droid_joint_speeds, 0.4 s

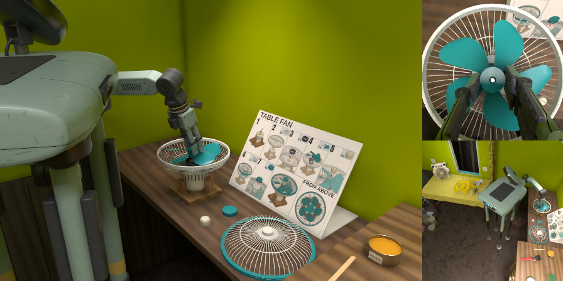R joints -7 107 71 124 82 88 -64, 455 -374 187, 18 -26 -95, -83 -55 0, 40. Torso joints 617. Base. Camera -662 -309 664, 92 -11 -38, -12 -99 -2

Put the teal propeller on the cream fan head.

[0.00, -0.02, 0.05, 0.03, 0.04, -0.03, -0.02, 0.75, 0.000, 0.000, 0.000, 0.000]
